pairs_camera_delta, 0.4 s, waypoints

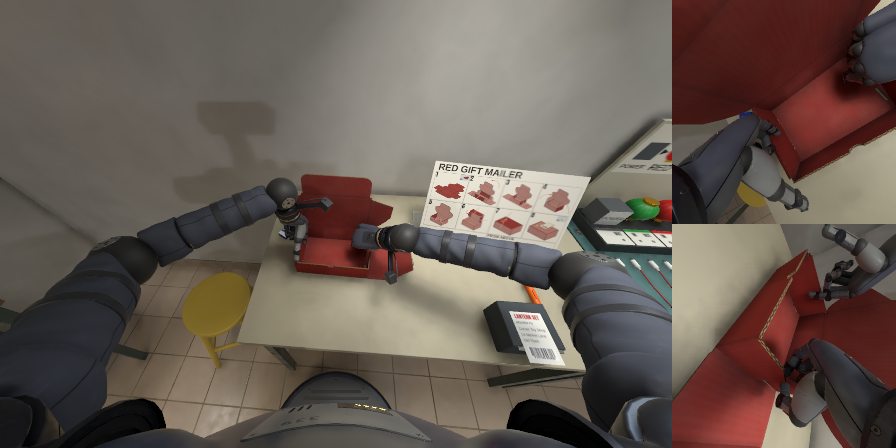R 99 72 756, 17 20 97, -97 -15 20, 0, tips 15 36 106, 20 50 106, 6 46 60, -10 43 56, -22 42 51. L -106 76 682, -2 94 35, -8 35 -93, 73, tips 15 13 123, 12 -102 124, 5 -50 81, -10 -40 66, -21 -39 60. Base. Head 0 50. Camera 1441, 0 -64 -77

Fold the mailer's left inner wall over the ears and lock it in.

R: position x=+2 y=+4 z=+8 rotation rx=-0.3 ry=+0.3 rz=+0.0 thumb thumb_x=+5 thumb_y=+20 thumb_z=-12 index index_x=+3 index_y=-16 index_z=-12 middle middle_x=+0 middle_y=-1 middle_z=+3 ring ring_x=+0 ring_y=-1 ring_z=+0 little little_x=+1 little_y=-1 little_z=+0 | L: position x=-1 y=-1 z=+1 rotation rx=-0.5 ry=-0.4 rz=+0.3 grip=-6 thumb thumb_x=+0 thumb_y=+0 thumb_z=+0 index index_x=-1 index_y=+9 index_z=+2 middle middle_x=+1 middle_y=+4 middle_z=-4 ring ring_x=+0 ring_y=+0 ring_z=+0 little little_x=+0 little_y=+0 little_z=-1 | base forward=+0 left=+0 turn_left=+0.0 | head pan=+0.1 tilt=-0.1
